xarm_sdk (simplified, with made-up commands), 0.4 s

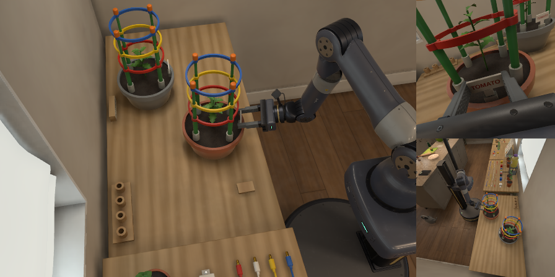R 417 -395 149, 95 -21 -24, -22 -98 0, 55. Base. Camera 667 379 1213, -9 -55 -83, -98 18 -1
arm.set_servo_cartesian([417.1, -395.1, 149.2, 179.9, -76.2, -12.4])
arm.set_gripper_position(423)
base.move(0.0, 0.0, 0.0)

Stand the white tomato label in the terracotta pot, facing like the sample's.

arm.set_servo_cartesian([417.4, -394.7, 148.7, 180.0, -75.7, -12.4])
arm.set_gripper_position(508)
base.move(0.0, -0.2, 0.0)
